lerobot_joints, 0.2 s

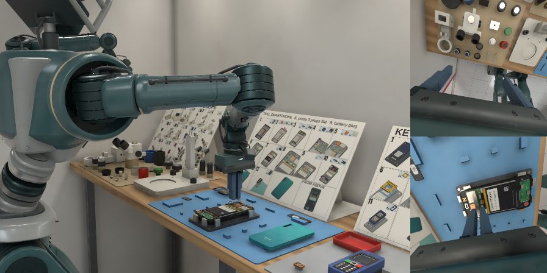R joints 97 41 -114 102 -90 70 -29, 456 -186 61, 1 -1 -100, -100 1 -1, 7. L joints -6 111 18 105 113 -96 21, 365 430 295, 0 0 -100, 0 -100 0, 110. Torso joints 339. Base. Camera -278 -1026 415, 59 79 -17, 80 -60 1
{"right_j1.pos": 96.6, "right_j2.pos": 41.0, "right_j3.pos": -114.0, "right_j4.pos": 101.9, "right_j5.pos": -89.6, "right_j6.pos": 69.7, "right_j7.pos": -29.3, "right_grip.pos": 7, "left_j1.pos": -5.7, "left_j2.pos": 110.6, "left_j3.pos": 18.5, "left_j4.pos": 104.8, "left_j5.pos": 113.1, "left_j6.pos": -96.0, "left_j7.pos": 20.5, "left_grip.pos": 100, "t1.pos": 339.5, "forward.pos": 0.0, "left.pos": 0.0, "turn_left.pos": 0.0}

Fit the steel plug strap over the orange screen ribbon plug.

{"right_j1.pos": 95.8, "right_j2.pos": 41.2, "right_j3.pos": -114.6, "right_j4.pos": 103.4, "right_j5.pos": -91.2, "right_j6.pos": 68.8, "right_j7.pos": -28.1, "right_grip.pos": 6, "left_j1.pos": -5.7, "left_j2.pos": 110.6, "left_j3.pos": 18.5, "left_j4.pos": 104.9, "left_j5.pos": 113.1, "left_j6.pos": -96.0, "left_j7.pos": 20.6, "left_grip.pos": 100, "t1.pos": 339.6, "forward.pos": 0.0, "left.pos": 0.1, "turn_left.pos": 0.0}
